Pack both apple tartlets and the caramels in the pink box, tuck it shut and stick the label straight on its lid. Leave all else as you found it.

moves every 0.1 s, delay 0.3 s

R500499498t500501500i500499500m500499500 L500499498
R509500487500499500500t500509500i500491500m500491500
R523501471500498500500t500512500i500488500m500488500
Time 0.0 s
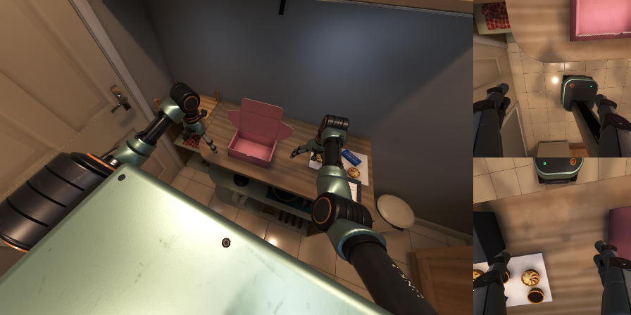C558 R584660345500600500412500548126t500425646i512574647m488574647e561600268 L460637352500600500588500452126t500575645i512426647m488426647e407607299

R533501458500498500500t500511500i500489500m500489500
R537501453500498500500t500508499i500490499m500490499 L501498498
R536502454500497500500t500506500i500489500m500489500
R537502454500497500500t500506500i500489500m500489500
R535502456500497500500t500506500i500488500m500488500
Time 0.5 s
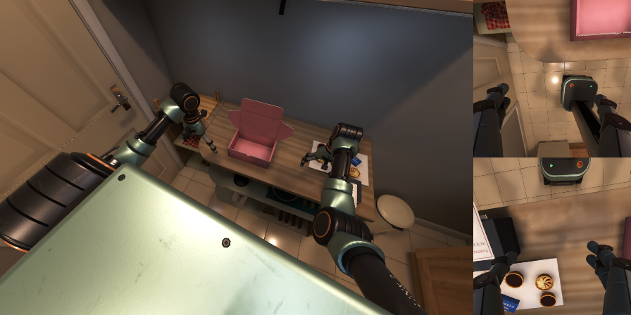C558 R593661333500600500411500546106t500438646i512561647m488561647e563607260 L460637352500600500588500452126t500575645i512426647m488426647e407607299

R536502455t500507500i500489500m500489500
R536502455500498500500t500508500i500489500m500489500
R536501455500497500500t500508500i500495500m500495500
R537502454499497500500t500509500i500495500m500495500
R536502454499497500500t500509500
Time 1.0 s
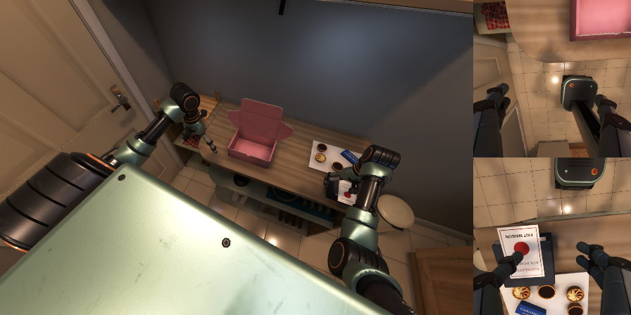C558 R611662310500600500409500542080t500447646i512544647m488544647e572618243 L460637352500600500588500452126t500575645i512426647m488426647e407607300

R536502455500497500500t500504500i500499500m500499500
R535502455500497500500t500506499i500491499m500491499
R536502454500498500500t500503500i500499500m500499500
R535502455500498500500t500509499i500493499m500493499
R536501455500497500500t500501500i500503500m500503500
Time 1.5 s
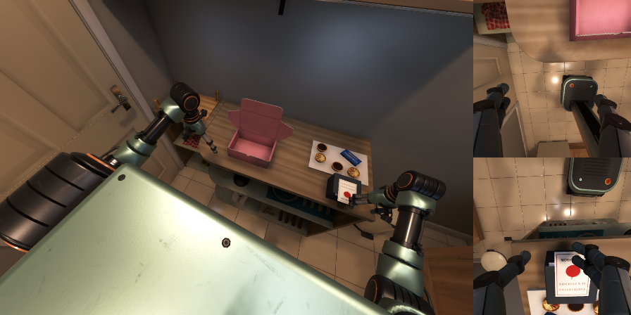C558 R629663288500600500407500536063t500458646i512538647m488538647e588620223 L459637352500600500588500452126t500575645i512426647m488426647e407607300

R536501455500497500500
R536502455500497500500
R535502456t500499500
R535502455500498500500
R535501455500497500500
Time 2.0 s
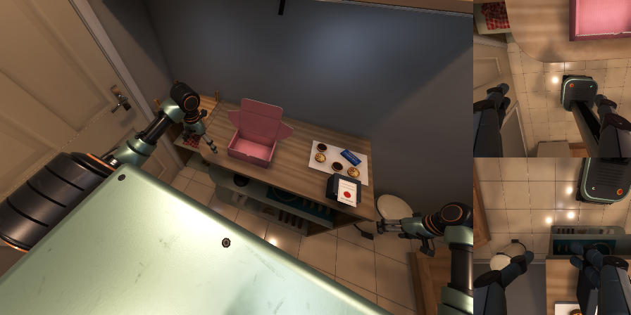C558 R648664265500600500405500532056t500462645i512536646m488536646e603612201 L459637352500600500588500452126t500575645i512426647m488426647e407607300

R534501456500497500500
R535501455500497500500
R534502456500497500500
R535502455500497499500
R534501456500498499500
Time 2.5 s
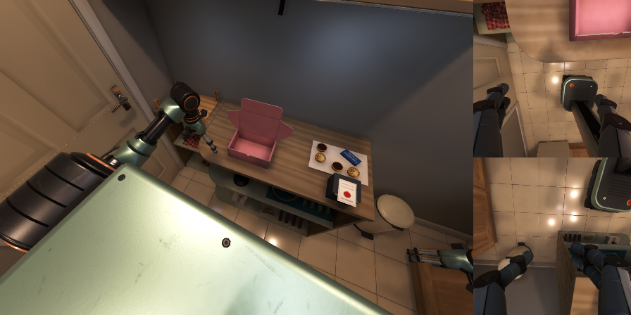C558 R666666243499600500404500528058t500462645i512537646m488537646e613598185 L459637352500600500588500452126t500575645i512426647m488426647e407607300

R534501456500498499500
R525500467500498500500
R511500484
hold
R498499500500500499500
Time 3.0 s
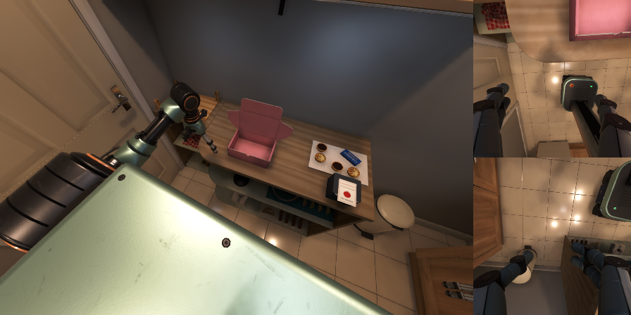C558 R684667221500600500403500523058t500462645i512537646m488537646e618588180 L459637352500600500588500452126t500575645i512426647m488426647e407607300

hold
hold
hold
hold
hold
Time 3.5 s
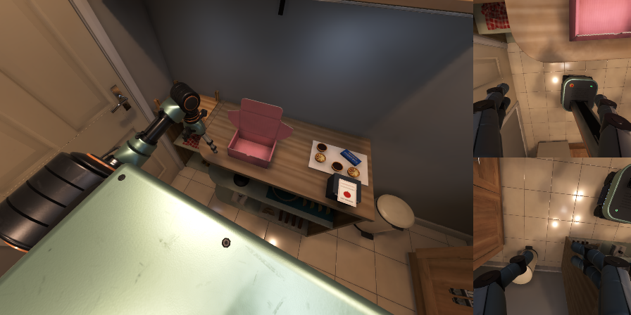C558 R685667218500600500403500523058t500462645i512537646m488537646e619587180 L459637352500600500588500452126t500575645i512426647m488426647e407607300

R498498500
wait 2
R499498499
hold
B500500501
B501498507
B501496517
B502492530
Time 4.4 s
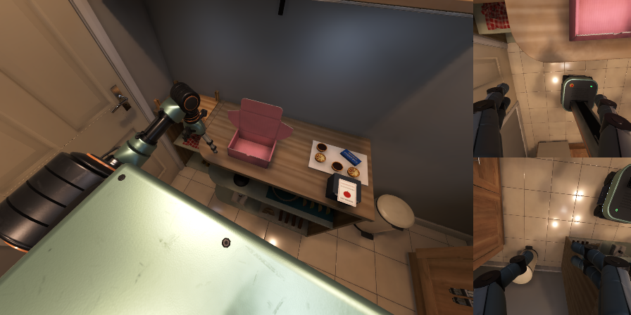C558 R685667219500600500403500523058t500462645i512537646m488537646e619587180 L459637352500600500588500452126t500575645i512426647m488426647e407607300

B503489541
B505486552
B506484561
B507482570
B507481575
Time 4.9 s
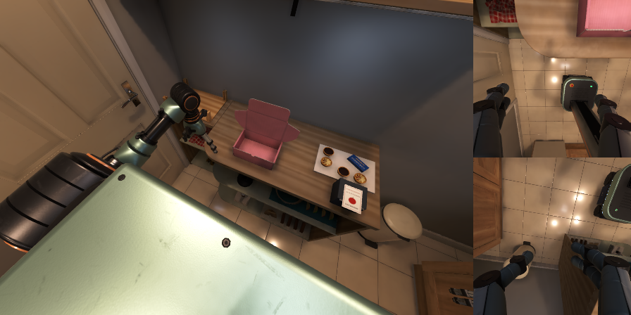C558 R685667219500600500403500523058t500462645i512537646m488537646e619587180 L460637352500600500588500452126t500575645i512426647m488426647e407607300

B507480580
B508479584
B508479583
B508479583
B507480580
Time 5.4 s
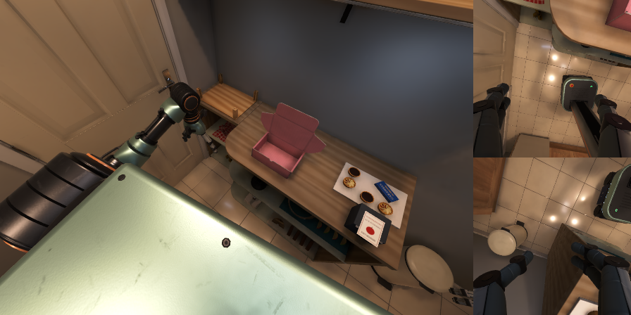C558 R685667219500600500403500523058t500462645i512537646m488537646e619587180 L459637352500600500588500452126t500575645i512426647m488426647e407607300

B507481576
B506483568
B506485560
B505487552
B503489541
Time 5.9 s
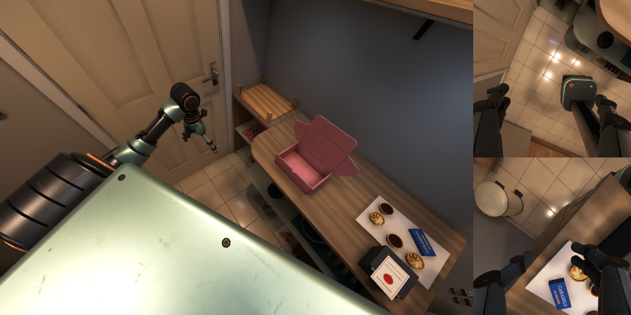C558 R685667219500600500403500523058t500462645i512537646m488537646e618587180 L459637352500600500588500452126t500575645i512426647m488426647e406607300

B502492528
B501495517
hold
hold
hold
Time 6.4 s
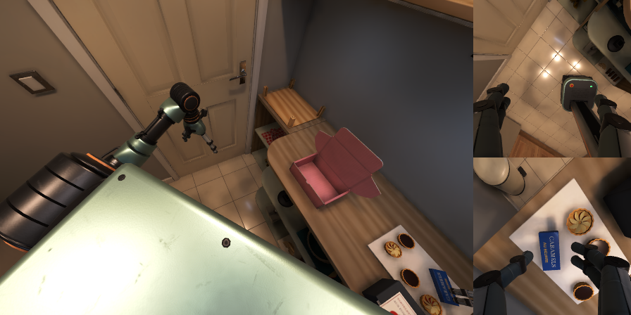C558 R685667219500600500403500523058t500462645i512537646m488537646e618587180 L459637352500600500588500452126t500575645i512426647m488426647e406607300

hold
hold
hold
R502511502
R504522505
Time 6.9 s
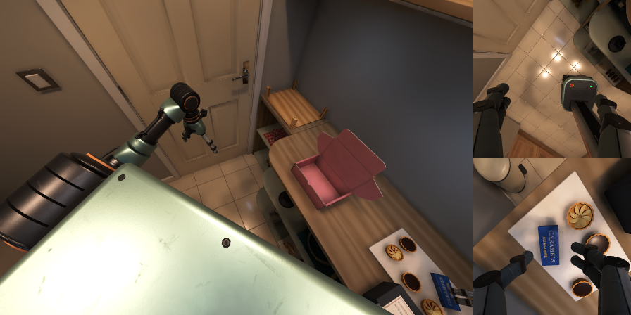C558 R685667219500600500403500523058t500462645i512537646m488537646e619587180 L460637352500600500588500452126t500575645i512426647m488426647e407607300

R504529508
R504527507
R502525504
R500520501t500504500i500496500m500496500
R499513499t500505500i500495500m500495500
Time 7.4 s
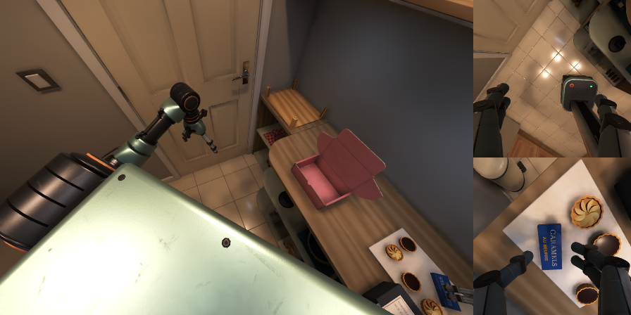C558 R687674220500600500403500523058t500462645i512537646m488537646e618593188 L459637352500600500588500452126t500575645i512426647m488426647e407607300

R499506499t500505500
Rt500505500i500495500m500495500
Rt500505500i500495500m500495500
Rt500505500i500495500m500495500
Rt500505500i500495500m500495500
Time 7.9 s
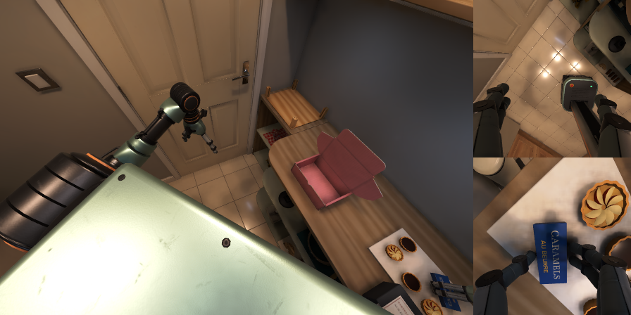C558 R687684221500600500403500523050t500466645i512533646m488533646e617597197 L459637352500600500588500452126t500575645i512426647m488426647e406607300

R499496500t500501500i500499500m500499500
R496482503500502500500t500504499i500497499m500497499
R491466507500503500500t500508498i500495499m500495499
R479466517500505500500
R467477527500508500500t500509498i500494499m500494499
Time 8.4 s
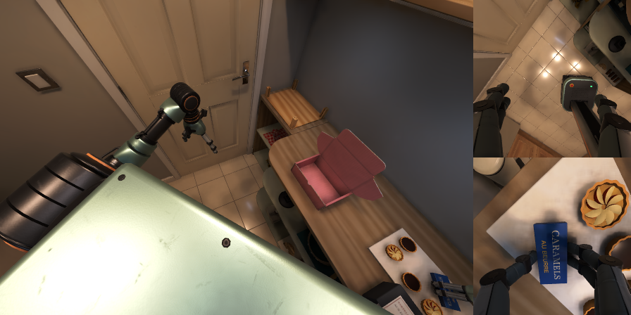C558 R687683222500600500403500523042t500470646i512529647m488529647e617597197 L459637352500600500588500452126t500575645i512426647m488426647e407607300

R459488536500511500500t500508498m500493499
R458493538500511500500
R458496538501511501500
R458496538501511501500
R459495536500511500500
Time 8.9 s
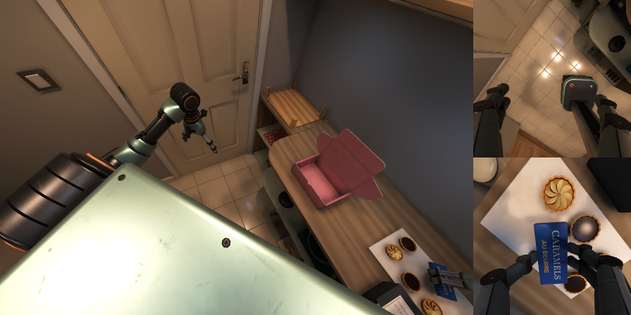C558 R676672232501600500406501534040t500471645i512529646m488529647e615595184 L459637352500600500588500452126t500575645i512426647m488426647e407607301

R459494536500510500500
R457495537500511500500
R457495536501511501500
R456494533501511501500
R455492531500510500500
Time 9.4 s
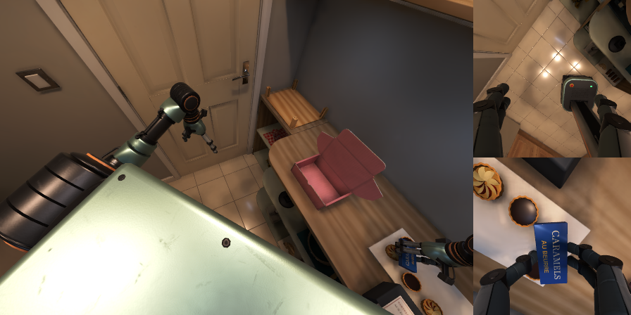C558 R655670251501600500414501551040t500471645i512529646m488529647e608604187 L459637352500600500588500452126t500575645i512426647m488426647e407607300

R456492532500510500500
R459491536500511500500
R463492541500511500500
R468492545500511500500
R470493547500511501500
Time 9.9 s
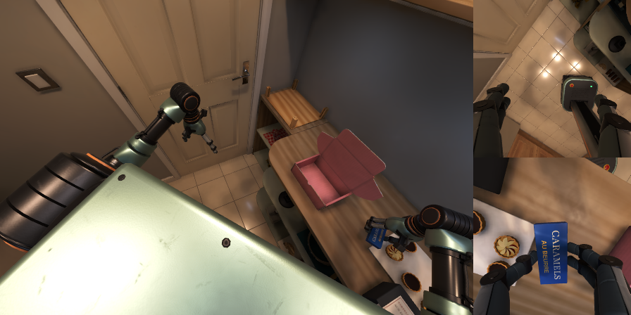C558 R633667269500600500425500566040t500471645i512529646m488529647e596617199 L459637352500600500588500452126t500575645i512426647m488426647e407607300

R472493547500511501500
R472494547500511500500
R472494547500511500500
R473494546501510500500
R474494547501510500500
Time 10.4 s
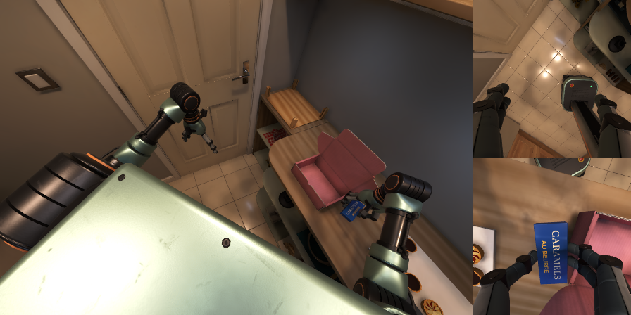C558 R617663292500600500439500580040t500471645i512529646m488529647e580623224 L460637352500600500588500452126t500575645i512426647m488426647e407607300

R473494548501511499500
R474494546500511499500
R481495533500508500500
R492496514
hold
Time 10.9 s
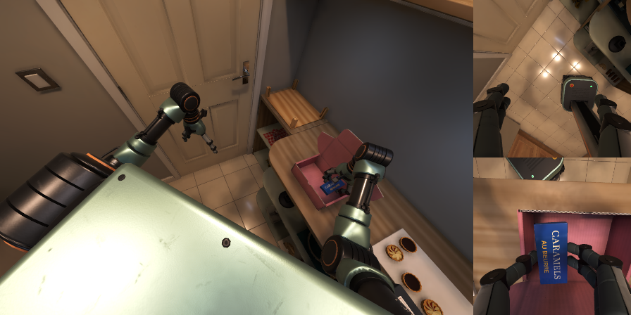C558 R603661316500600500456500590040t500471645i512529646m488529647e567617247 L460637352500600500588500452126t500575645i512426647m488426647e407607300

hold
R501499498501500500500
hold
R500506500
R501525502500499500500
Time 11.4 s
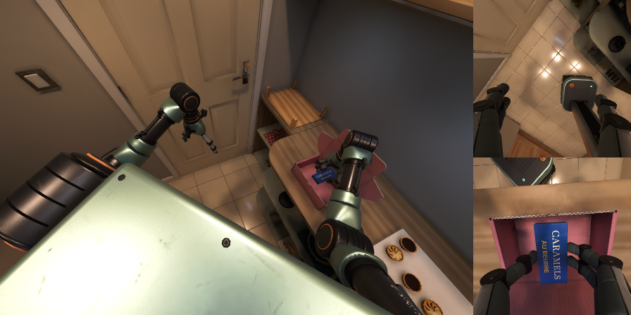C558 R598660325500600500462500593040t500471645i512529646m488529647e565613254 L460637352500600500588500452126t500575645i512426647m488426647e407607300

R504543504
R507551504
R508548503
R505536500
R502522499t500505499i500496499m500496499
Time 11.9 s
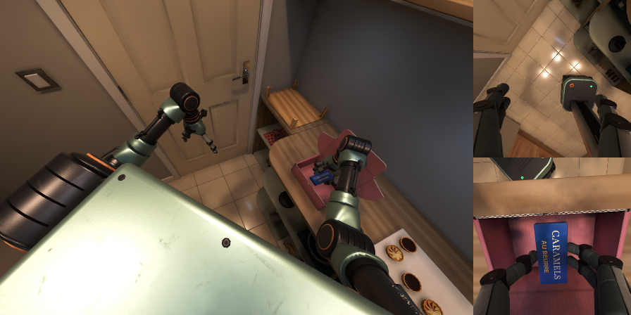C558 R599669327500600500461501592040t500471645i512529646m488529647e566612254 L460637352500600500588500452126t500575645i512426647m488426647e407607300

R500510498t500501500i500499500m500499500
Rt500499500i500501500m500501500
R500499499t500498500i500503500m500503500
R500499499t500497500i500504500m500504500
Rt500494500i500505500m500505500
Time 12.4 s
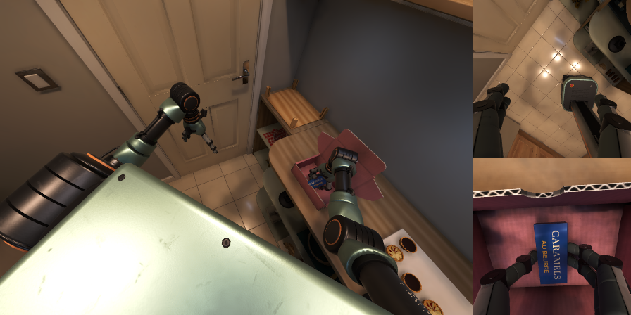C558 R600686327500600500462500592041t500471646i512529646m488529647e569610256 L459637352500600500588500452126t500575645i512426647m488426647e406607299

Rt500494500m500505500
Ri500503500m500503500
hold
R500499498
hold
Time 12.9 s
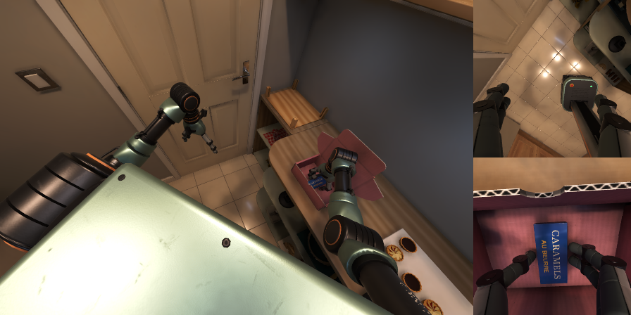C558 R600686328500600500462500592052t500465646i512534647m488534647e570610256 L459637352500600500588500452126t500575645i512426647m488426647e407607300

R501499498
R501499498
hold
R500498498
R498483498
R495462496501500500500t500499500i500502500m500502500
R493447495501498500500t500494500i500507500m500507500
R494444492500496500500i500506500m500506500
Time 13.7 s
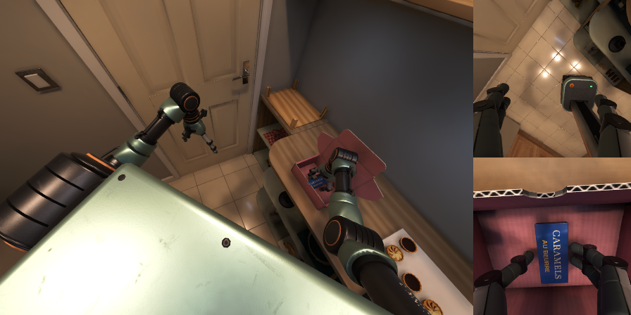C558 R601685327500600500462500592055t500463646i512535647m488535647e569610256 L459637352500600500588500452126t500575645i512426647m488426647e407607300

R505456481499494500500
R518473467498492501500
R529489456497491501500
R533498452497491501500
R533503453497492501500
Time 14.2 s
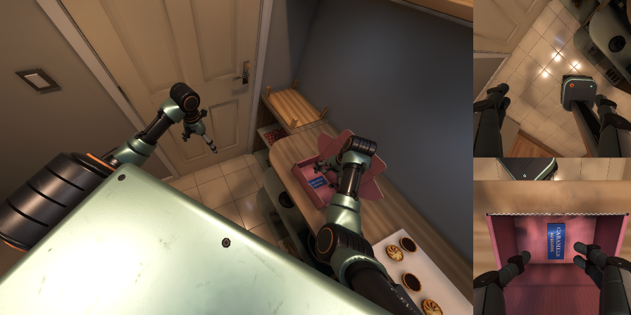C558 R600662322501600501456500590066t500458646i512541647m488541647e566614252 L460637352500600500588500452126t500575645i512426647m488426647e407607300

R532504453497492501500
R531504452497491501500
R530504452498491502500
R530504451498491502500
R529505450498491501500
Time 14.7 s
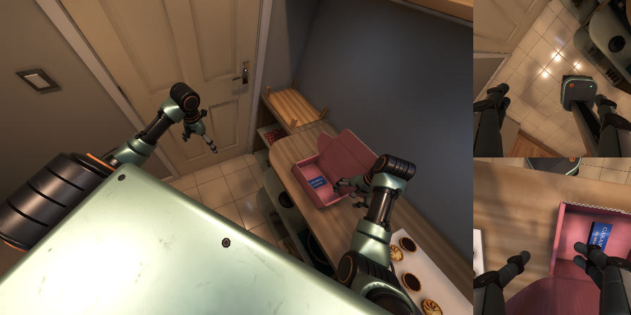C558 R616662299499600496443503582067t500457646i512541647m488541647e577620235 L459637352500600500588500452126t500575645i512426647m488426647e407607300

R527505450498491501500
R526505451498492501500
R526505449497492502500
R526504449497491502500
R526503450498491502500
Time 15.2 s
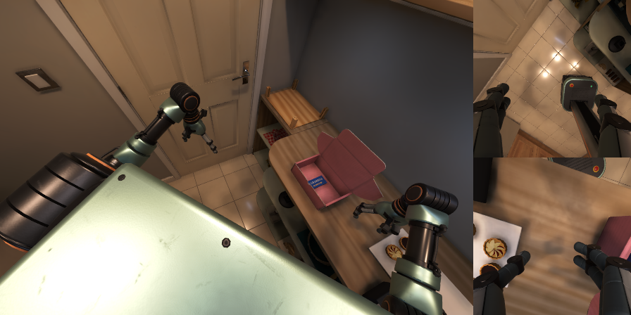C558 R630665274498600492430504571067t500457646i512541647m488541647e591620213 L459637352500600500588500452126t500575645i512426647m488426647e406607300

R526501450498491502500
R526500450498491502500
R527499450498491502500
R528498450498491502500
R528497451498492502500
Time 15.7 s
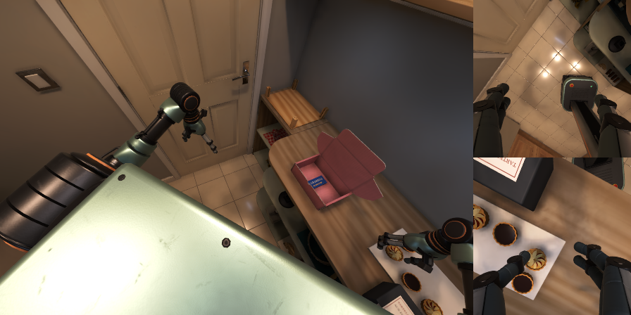C558 R643666249496599487420504560067t500457646i512541647m488541647e604609190 L459637352500600500588500452126t500575645i512426647m488426647e407607300

R528496451498492502500
R528496452498491503500
R527502453498491503500
R525511456499492503500
R516512468499495502500
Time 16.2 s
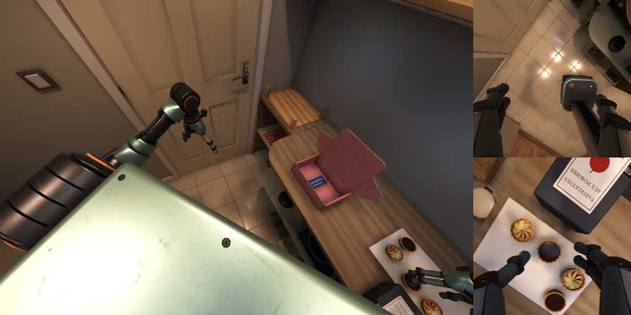C558 R658666224494598483412503547067t500457646i512541647m488541647e615589173 L459637352500600500588500452126t500575645i512426647m488426647e407607300

R506506486
R500500497
hold
R499499500
R500510500
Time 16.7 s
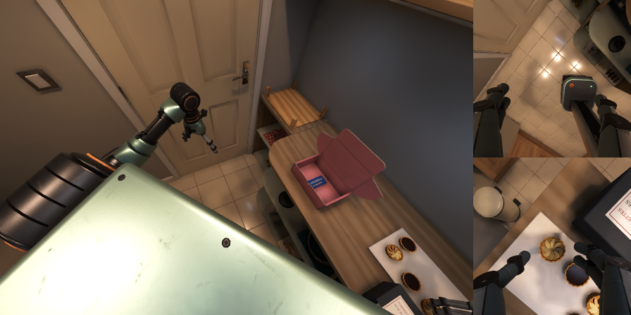C558 R667670209492598481407500538067t500457646i512541647m488541647e617582171 L459637353500600500588500452126t500575645i512426647m488426647e407607300

R501524500
R500531500
R499529500t500502500i500498500m500498500
R499519500t500505500i500495500m500495500
R499510499
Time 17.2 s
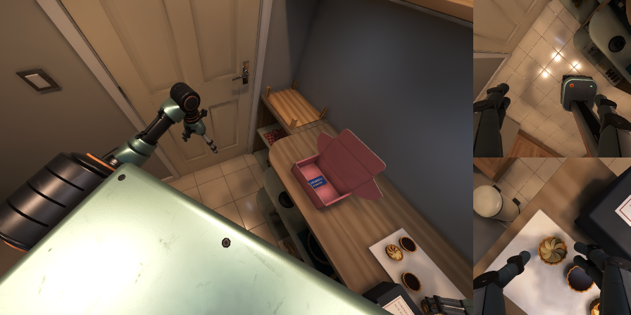C558 R667676209492598481408500538067t500457646i512541647m488541647e615588173 L460637353500600500588500452126t500575645i512426647m488426647e407607300

R499502499t500505500i500495500m500495500
Rt500505500i500495500m500495500
Rt500505500i500495500m500495500
Rt500505500i500495500m500495500
Rt500501500i500499500m500495500
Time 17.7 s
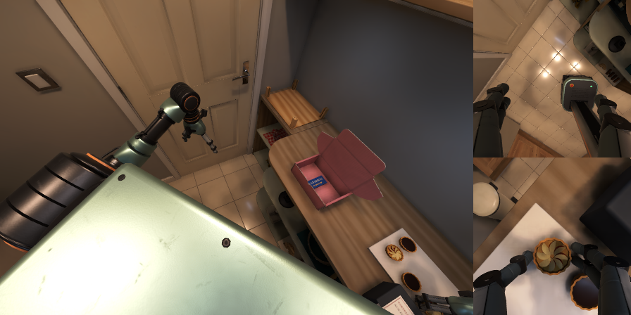C558 R667683209492598481407500538057t500463646i512536647m488537647e612596177 L460637352500600500588500452126t500575645i512426647m488426647e407607300

Rm500495500
Rt500502500i500498500m500499500
R498487504500499499500t500506499i500496500m500498500
R494470510500497498500i500496499m500498499
R486470523501494497500t500506499m500497499
R478485535502492498500i500496499m500496499
R473497544502491499500
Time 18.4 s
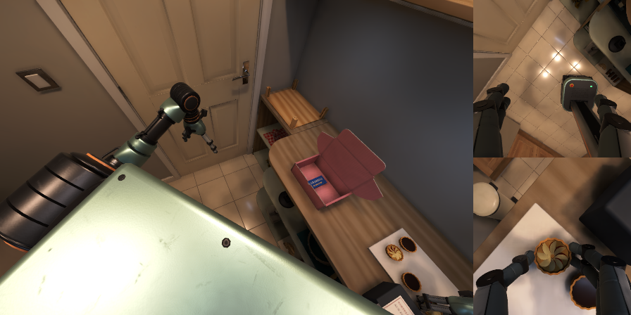C558 R667682210492598481407500538050t500466646i512533647m488533647e612595177 L459637352500600500588500452126t500575645i512426647m488426647e407607300

R472499546501491499500
R471497545501491499500
R470495543502490500500
R469493542502490500500
R469492542501490500500
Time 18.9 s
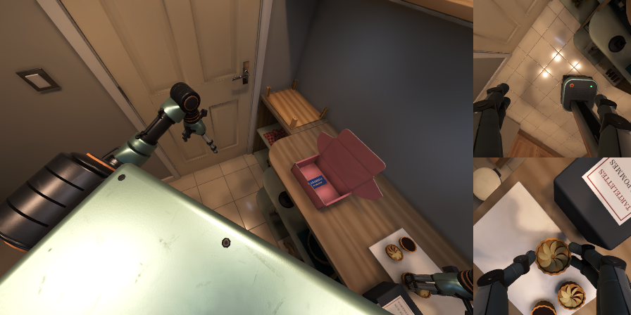C558 R657674228498598482403503525048t500467646i512533646m488533646e610597177 L460637352500600500588500452126t500575645i512426647m488426647e407607300

R469491541501491499500
R469491541501491499500
R468491542501490499500
R469490542501490500500
R470490541501491500500
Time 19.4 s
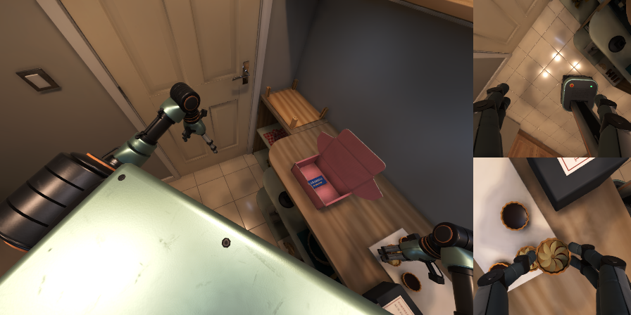C558 R642671250502599485400503508047t500468646i512532646m488532646e601612190 L459637352500600500588500452126t500575645i512426647m488426647e407607300

R470490542501491499500
R470491543500490499500
R471491543500490499500
R471490544500490499500t500504499i500496500m500496500
R472490544501490499500
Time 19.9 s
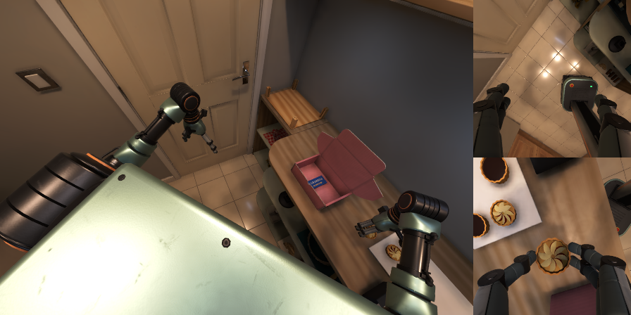C558 R626667271506599487400504491047t500468645i512532646m488532646e586622210 L459637352500600500588500452126t500575645i512426647m488426647e407607300

R473491543500490500500
R474491544500491500500
R476491544499491500500
R476491543499491499500
R482493532499493500500
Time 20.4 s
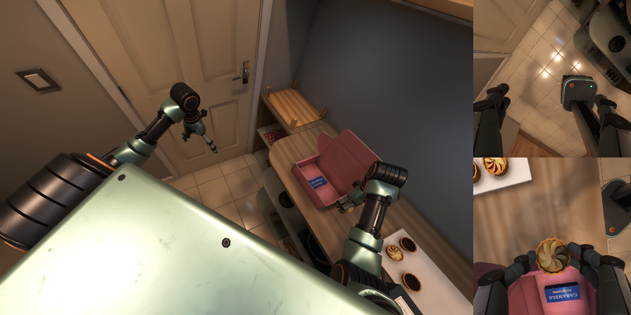C558 R612662294509599488404506474046t500468645i512531647m488531647e570623233 L460637352500600500588500452126t500575645i512426647m488426647e407607300

R491496514
R500499501500499500500
hold
hold
R503514500498500501500
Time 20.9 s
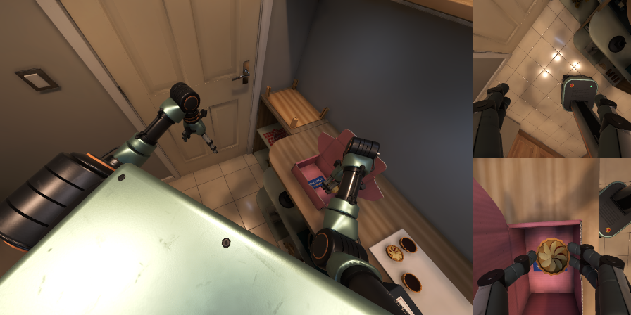C558 R603659312511599487408505462045t500469645i512531647m488531647e563616249 L460637352500600500588500452126t500575645i512426647m488426647e407607299

R506535502495500503500
R509550503494500503500
R510552503
R507543501
R503529499
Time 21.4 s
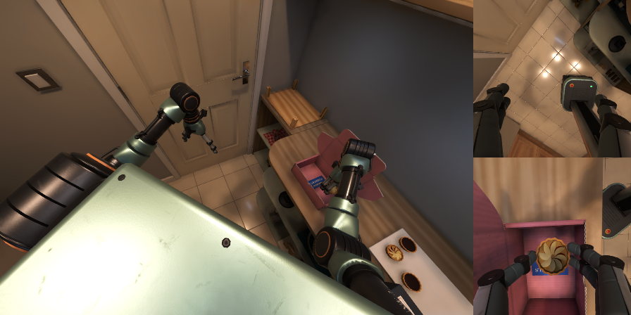C558 R604666312509598484408502461045t500469645i512531647m488531647e565615250 L460637352500600500588500452126t500575645i512426647m488426647e407607300

R501515498t500502500i500499500m500499500
R500506498t500499500i500501500m500501500
Rt500498500i500502500m500502500
R500500499t500497500i500503500m500503500
Rt500496500i500504500m500505500
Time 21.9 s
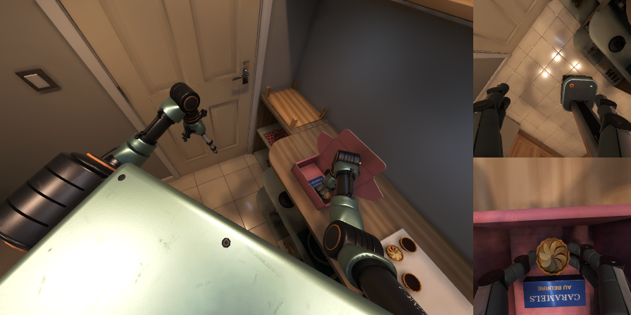C558 R607685313508598481408500461045t500469645i512531647m488531647e569612253 L459637352500600500588500452126t500575645i512426647m488426647e406607300

Rt500493500i500507500m500508500
R499499499m500509500
R498486498502500499500m500509500
R495467496504500498500m500507500
R494452493506501497500t500497500i500503500m500503500
